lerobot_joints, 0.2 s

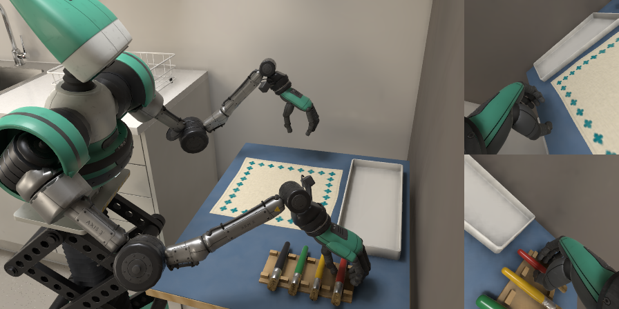R joints 53 12 -29 77 13 -77 27, 673 -136 22, 0 0 -100, 100 -5 0, 23, tips 16 30 123, 21 67 125, 4 69 125, -12 70 122, -28 73 109. L joints 37 24 15 102 31 -99 -16, 553 377 111, -1 0 -100, -98 18 1, 44, tips 15 -18 124, 21 -76 125, 4 -76 125, -12 -77 122, -28 -79 109. Torso joints 205. Base. Camera 605 -842 705, -19 85 -49, 98 19 -6
{"right_j1.pos": 53.4, "right_j2.pos": 12.4, "right_j3.pos": -29.0, "right_j4.pos": 76.5, "right_j5.pos": 12.5, "right_j6.pos": -77.4, "right_j7.pos": 27.4, "right_grip.pos": 24, "right_thumb_x.pos": 15.7, "right_thumb_y.pos": 30.0, "right_thumb_z.pos": 123.3, "right_index_x.pos": 20.9, "right_index_y.pos": 67.2, "right_index_z.pos": 124.5, "right_middle_x.pos": 4.1, "right_middle_y.pos": 69.0, "right_middle_z.pos": 124.7, "right_ring_x.pos": -12.4, "right_ring_y.pos": 70.5, "right_ring_z.pos": 121.7, "right_little_x.pos": -27.8, "right_little_y.pos": 72.8, "right_little_z.pos": 109.1, "left_j1.pos": 37.5, "left_j2.pos": 23.7, "left_j3.pos": 15.4, "left_j4.pos": 102.0, "left_j5.pos": 31.4, "left_j6.pos": -99.5, "left_j7.pos": -16.3, "left_grip.pos": 45, "left_thumb_x.pos": 15.2, "left_thumb_y.pos": -17.8, "left_thumb_z.pos": 124.1, "left_index_x.pos": 21.0, "left_index_y.pos": -76.3, "left_index_z.pos": 125.4, "left_middle_x.pos": 4.1, "left_middle_y.pos": -76.3, "left_middle_z.pos": 125.3, "left_ring_x.pos": -12.4, "left_ring_y.pos": -77.0, "left_ring_z.pos": 121.7, "left_little_x.pos": -27.6, "left_little_y.pos": -79.3, "left_little_z.pos": 109.3, "t1.pos": 204.5, "forward.pos": 0.0, "left.pos": 0.0, "turn_left.pos": 0.0}

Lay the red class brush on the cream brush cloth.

{"right_j1.pos": 53.2, "right_j2.pos": 12.3, "right_j3.pos": -29.0, "right_j4.pos": 75.9, "right_j5.pos": 12.4, "right_j6.pos": -76.6, "right_j7.pos": 27.4, "right_grip.pos": 32, "right_thumb_x.pos": 14.7, "right_thumb_y.pos": 24.1, "right_thumb_z.pos": 124.1, "right_index_x.pos": 20.9, "right_index_y.pos": 70.3, "right_index_z.pos": 125.5, "right_middle_x.pos": 4.1, "right_middle_y.pos": 69.5, "right_middle_z.pos": 125.8, "right_ring_x.pos": -12.4, "right_ring_y.pos": 71.1, "right_ring_z.pos": 121.8, "right_little_x.pos": -27.6, "right_little_y.pos": 72.6, "right_little_z.pos": 109.1, "left_j1.pos": 37.5, "left_j2.pos": 23.7, "left_j3.pos": 15.4, "left_j4.pos": 101.8, "left_j5.pos": 31.4, "left_j6.pos": -99.4, "left_j7.pos": -16.3, "left_grip.pos": 46, "left_thumb_x.pos": 14.8, "left_thumb_y.pos": -17.0, "left_thumb_z.pos": 124.2, "left_index_x.pos": 20.9, "left_index_y.pos": -76.1, "left_index_z.pos": 125.4, "left_middle_x.pos": 4.1, "left_middle_y.pos": -76.1, "left_middle_z.pos": 124.8, "left_ring_x.pos": -12.4, "left_ring_y.pos": -77.2, "left_ring_z.pos": 121.6, "left_little_x.pos": -27.5, "left_little_y.pos": -79.2, "left_little_z.pos": 109.3, "t1.pos": 204.5, "forward.pos": 0.0, "left.pos": 0.0, "turn_left.pos": 0.0}
